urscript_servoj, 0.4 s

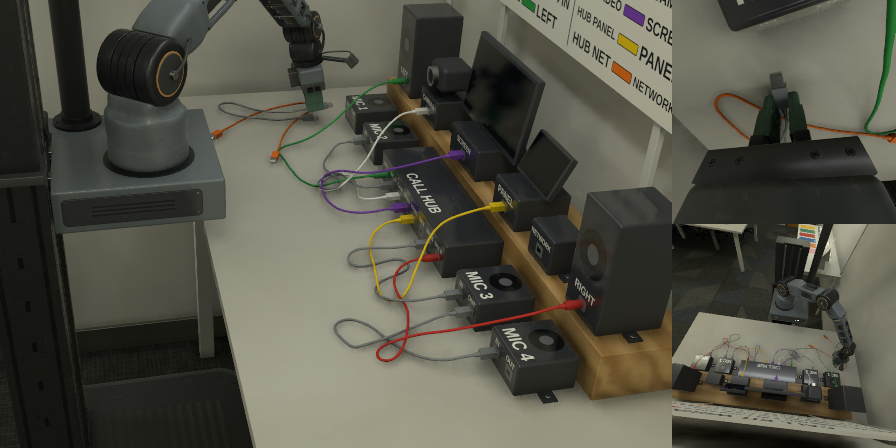R joints -49 64 69 -12 42 62, 464 431 49, 18 -1 -98, -8 -100 0, 14. Torso joints 541. Base. Camera -4 -1450 889, 23 82 -51, 97 -25 4
servoj([-0.8634, 1.1091, 1.1978, -0.2125, 0.7364, 1.0902])
rq_move(218)
set_torso([0.541])
set_base([0.000, 0.000, 0.0000])

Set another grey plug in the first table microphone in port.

servoj([-0.8573, 1.0937, 1.2463, -0.2658, 0.6822, 1.0594])
rq_move(255)
set_base([0.000, 0.000, -0.0001])
